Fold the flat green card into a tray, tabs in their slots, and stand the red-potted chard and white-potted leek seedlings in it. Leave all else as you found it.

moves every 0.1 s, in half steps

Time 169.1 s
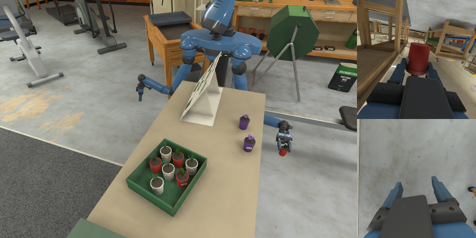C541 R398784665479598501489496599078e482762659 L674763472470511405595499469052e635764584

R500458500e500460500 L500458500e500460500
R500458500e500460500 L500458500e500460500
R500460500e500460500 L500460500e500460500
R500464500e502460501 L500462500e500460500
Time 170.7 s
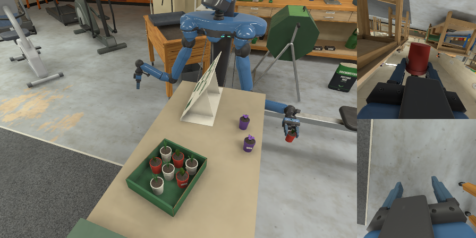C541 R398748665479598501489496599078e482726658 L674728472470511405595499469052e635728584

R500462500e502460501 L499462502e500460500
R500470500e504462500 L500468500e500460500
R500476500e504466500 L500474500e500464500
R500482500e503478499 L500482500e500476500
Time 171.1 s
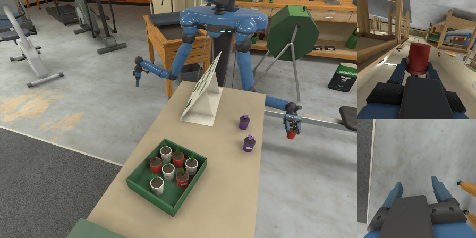C541 R398742665479598501489496599078e482718658 L674721472470511405595499469052e635720584

R502490501
L500496500
hold
hold
hold
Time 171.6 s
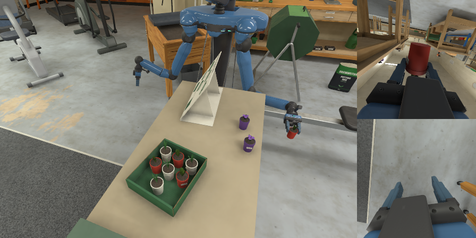C541 R398741665479598501489496599078e482717658 L674721472470511405595499469052e635719584

L500496500
R500492500e500492500 L500492500e500492500
R500484500e500484500 L500486500e500484500
R499478502e500478500 L500478500e500478500
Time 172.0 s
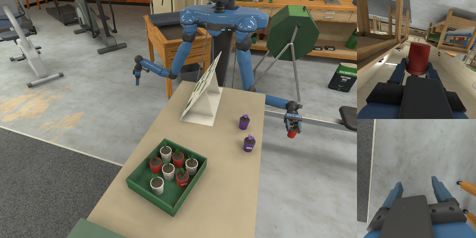C541 R398739665479598501489496599078e482715658 L674719472470511405595499469052e635717584

R500474500e500472500 L500472500e500472500
R500466500e500464500 L500464500e500464500
R500458500e500460500 L500458500e500460500
R500452500e497458501 L502452501e500460500
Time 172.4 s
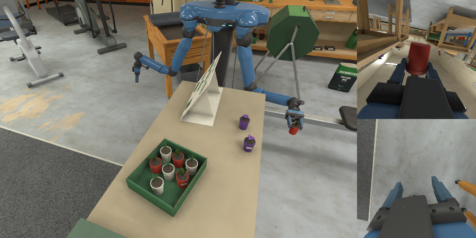C541 R398731665479598501489496599078e482708658 L674711472470511405595499469052e635709584

R500448500e496458500 L500446500e500460500
R500454500e497458501 L500452500e500460500
R500458500e498458499 L499458502e500460500
R500460500e500460500 L499460502e500460500
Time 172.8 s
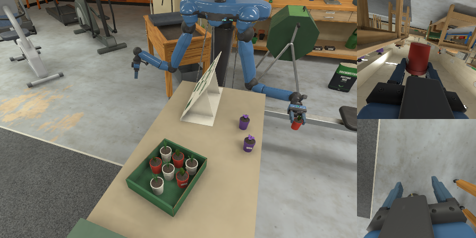C541 R398720665479598501489496599078e482699658 L674700472470511405595499469052e635701584

R499458502e500460500 L500458500e500460500
R499458502e498460499 L500458500e501460498
R500460500e500460500 L500460500e500460500
R500460500e500460500 L500458500e500460500
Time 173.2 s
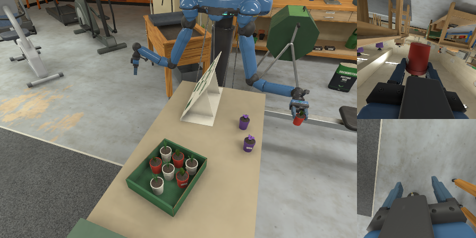C541 R398711665479598501489496599078e482690659 L674691472470511405595499469052e635692584

R500462500e500460500 L500460500e500460500
R500462500e500460500 L500460500e500460500
R500458500e500460500 L500458500e500460500
R500458500e500460500 L500458500e500460500
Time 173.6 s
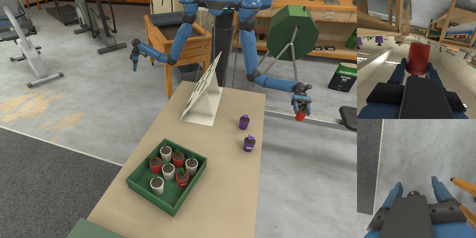C541 R398704665479598501489496599078e482681659 L674683472470511405595499469052e635683584

R500460500e500460500 L500460500e500460500
R500462500e500460500 L500462500e500460500
R500462500e500460500 L500460500e500460500
R500458500e500460500 L500458500e500460500
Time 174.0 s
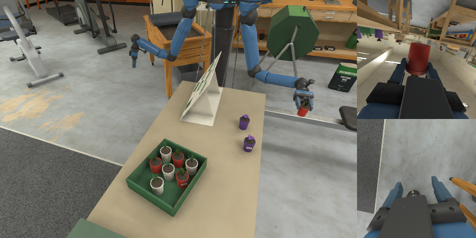C541 R398694665479598501489496599078e482672658 L674674472470511405595499469052e635674584

R500458500e500460500 L500458500e500460500
R500460500e500460500 L501460503e500460500
R500460500e500460500 L501458503e500460500
R500460500e500460500 L500460500e500460500
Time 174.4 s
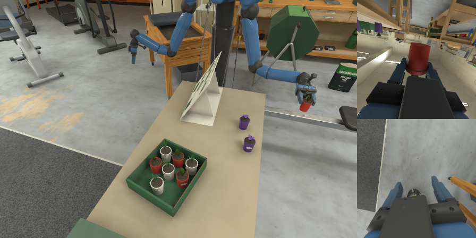C541 R398686665479598501489496599078e482663658 L674666472470511405595499469052e635665584

R500458500e500460500 L500458500e500460500
R500462500e500460500 L500460500e500460500
R499462502e500460500 L500460500e500460500
R499460502e500460500 L500460500e500460500
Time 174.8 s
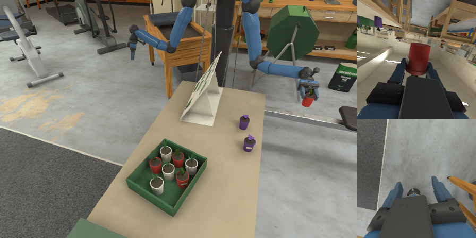C541 R398676665479598501489496599078e482655658 L674656472470511405595499469052e635656584

R500460500e500460500 L500460500e500460500
R500460500e500460500 L500460500e500460500
R500460500e500460500 L500458500e500460500
R500460500e500460500 L500460500e500460500
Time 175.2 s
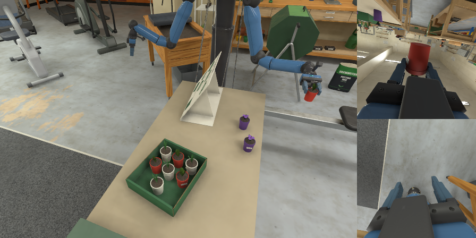C541 R398667665479598501489496599078e482646658 L674647472470511405595499469052e635647584

R500460500e500460500 L500460500e500460500
R500460500e500460500 L500460500e500460500
R500460500e500460500 L499460502e500460500
R500464500e503460499 L499464502e500460500
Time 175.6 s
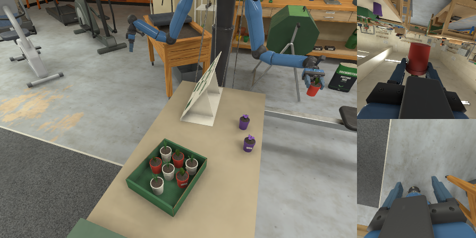C541 R398659665479598501489496599078e482637658 L674639472470511405595499469052e635638584

R500470500e504462500 L500470500e500458500
R500478500e504472500 L500478500e500470500
R500486500e502484501 L500484500e500484500
R502492501
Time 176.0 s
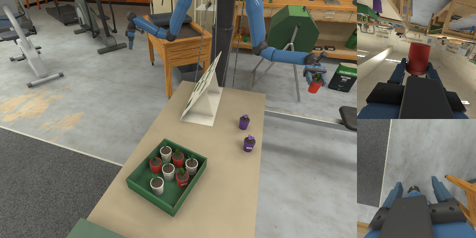C541 R398655665479598501489496599078e482630658 L674635472470511405595499469052e635632584

hold
hold
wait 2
B500497503
B499493508
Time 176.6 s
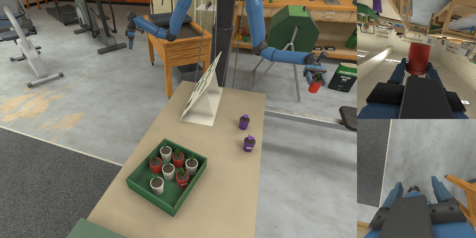C541 R398654664479598501489496599078e482630658 L674635473470511405595499470052e635632585

R497500501 L499496502 B499489514
B498485519
B498481524
B498477529
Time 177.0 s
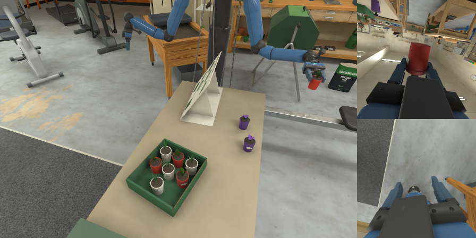C541 R391654658479598500484496599078e476630657 L678634482475511404597499475052e633632592

B498474534
B498470538
B498467542
B497463546
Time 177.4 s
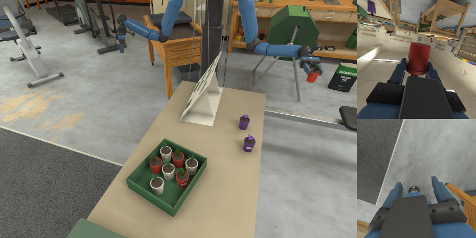C541 R381654643479598498472496596078e465630652 L686634502486511402599499486052e628632605

B497460551
B497457555
B497455558
B497452561
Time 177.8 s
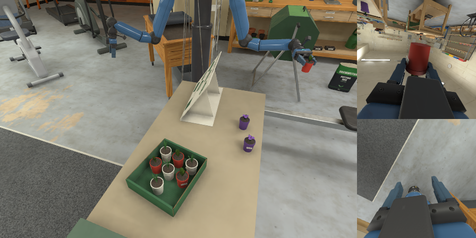C541 R368654621480598494457496590078e449630643 L692634532503511401600499503052e618632624

B498449564
B498447567
R498502499 B497446569
B497444571
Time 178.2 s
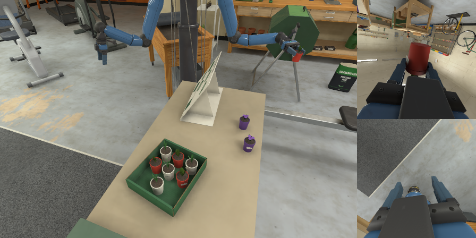C541 R358654594481598491442496581078e433630629 L693634564521511403598499521052e602632644

B497443572
B497442574
B497441575
B498440575
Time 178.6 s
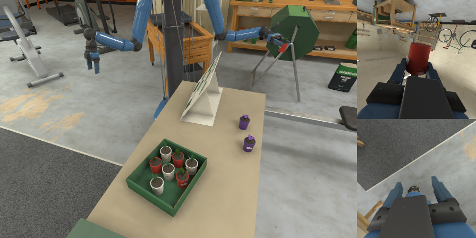C541 R353654555484598486423496564078e418630609 L685634610544511411590499545052e579632663

B498440575
B497441575
B497442575
B497442574
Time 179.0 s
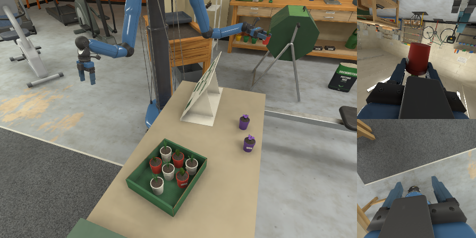C541 R357655518488598483410496544078e408630586 L668634648564511424577499564052e552632675

B497443573
B497444571
B498445569
B498447567
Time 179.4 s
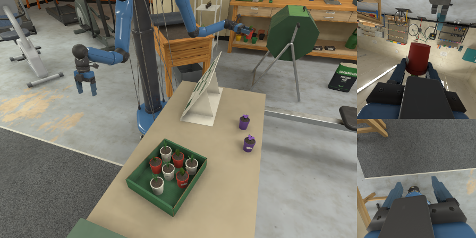C541 R369654486492598481403496524078e404630563 L643634680579511439561499579052e525632682

B497449565
B497452562
B497454558
B497457555
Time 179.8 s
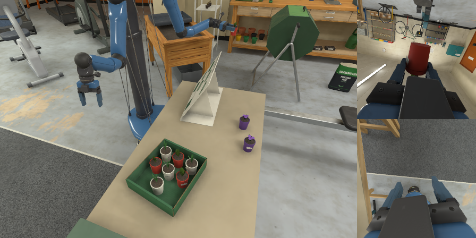C541 R385654460496598480400496505078e404630542 L617634703589511456545499589052e501632682

B497460551
B497463548
B498466543
B498470538
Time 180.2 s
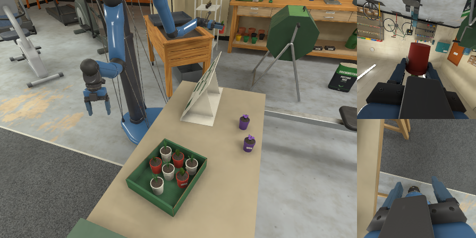C541 R399655444498598479400496491078e407630527 L596634716594511468532499595052e482632679

B498473534
B497477530
B498481525
B498485519
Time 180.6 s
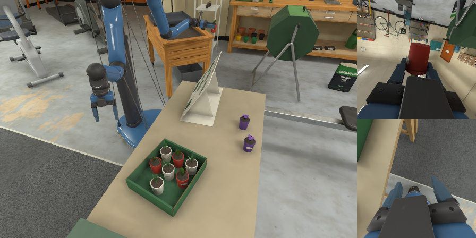C541 R412655432500598479402496480078e410630517 L578634724597511478522499598052e470632676

B499489514
B499493509
B500496504
B500496501
